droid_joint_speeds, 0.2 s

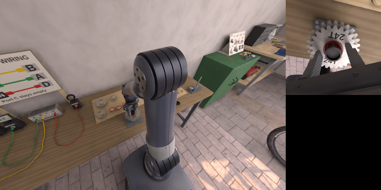R joints -1 21 110 0 49 -29, 394 8 102, 0 0 -100, 50 -87 0, 51. Torso joints 530. Base. Camera 12 117 688, 62 -31 -72, -45 -89 0

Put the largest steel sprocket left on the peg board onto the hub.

[-0.02, -0.23, -0.14, 0.00, 0.37, 0.02, 0.53, 0.000, 0.000, 0.000, 0.00]
